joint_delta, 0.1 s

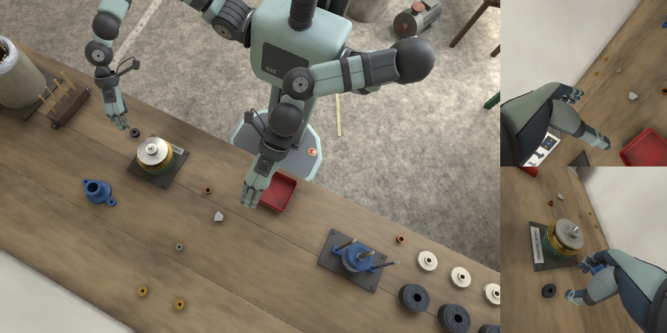R joints 168 55 1 105 24 -29 -80, 477 -361 116, 1 0 -100, 80 60 1, 44, tips 13 11 104, 20 67 105, 6 67 106, -8 34 55. L joints 153 18 52 101 57 -19 -11, 518 103 244, 0 0 -100, -100 0 0, 81, tips 13 10 103, 18 -89 104, 3 -89 105, -11 -90 102. Torso joints 657. Base. Camera 765 198 994, -35 -16 -92, -47 88 3

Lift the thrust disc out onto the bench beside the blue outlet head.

R447459586481493456516503t500499500i500501500m500501500r500500500 L499499500498500500499500 B500500500
